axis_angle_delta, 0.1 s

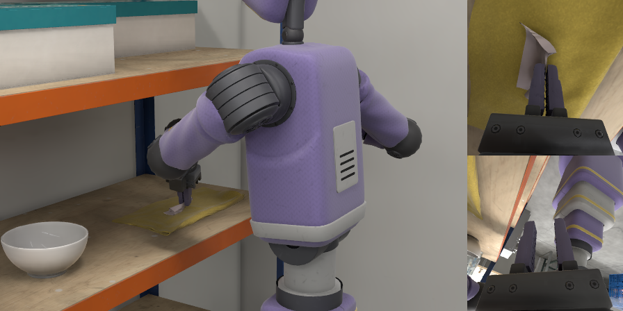R 198 -239 885, 15 35 -92, -79 -51 -32, 20. L 391 -159 829, 20 -35 -92, -97 -21 -13, 2. Camera -551 1138 1289, 52 -83 -22, -85 -53 0

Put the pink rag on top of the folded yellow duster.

right position: 0.0 0.0 0.0
left position: -0.7 -0.1 -0.8; rotation: -0.88 -0.44 -0.18 0.2; gripper: 0.5
